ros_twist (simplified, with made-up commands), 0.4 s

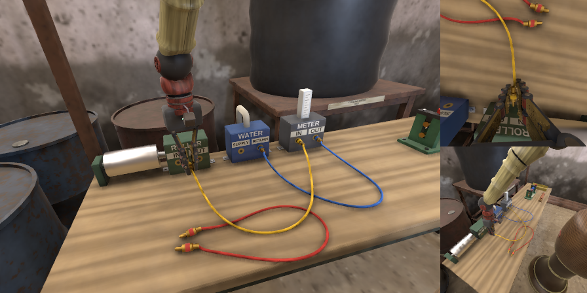R 675 220 923, -1 0 -100, -18 98 0, 11. Base. Camera 133 233 1260, 87 -17 -47, -22 -97 -7

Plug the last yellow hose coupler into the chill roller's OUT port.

twist: {linear: {x: 0.043, y: -0.071, z: -0.046}, angular: {x: 0.00, y: -0.01, z: -0.23}}
gripper: {position: 0.000}
cmd_vel: {linear: {x: 0.000, y: 0.000}, angular: {z: 0.000}}
